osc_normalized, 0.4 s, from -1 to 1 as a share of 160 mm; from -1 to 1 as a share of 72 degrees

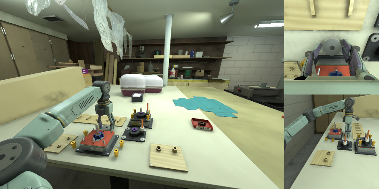R 786 -20 27, 0 0 -100, -50 -87 0, 65. Base. Camera 243 -35 376, 89 -36 -28, -37 -93 0

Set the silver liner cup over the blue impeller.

[0.000, 0.000, 0.000, 0.000, 0.000, 0.000, 0.32, 0.000, 0.000, 0.000]
